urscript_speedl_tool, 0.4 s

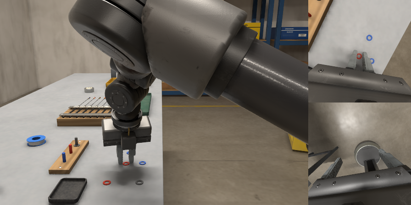R 502 191 561, 0 100 0, 100 0 -2, 110. L -76 310 615, -9 93 36, 97 0 23, 17. Camera 1175, 0 26 97, 100 1 0

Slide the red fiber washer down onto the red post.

speedl(in_tool([0.000, 0.000, 0.000, 0.00, 0.00, 0.00]), a=5) # right
rq_move(0) # right
speedl(in_tool([0.017, -0.002, -0.042, 0.00, 0.00, 0.00]), a=5) # left
rq_move(254) # left
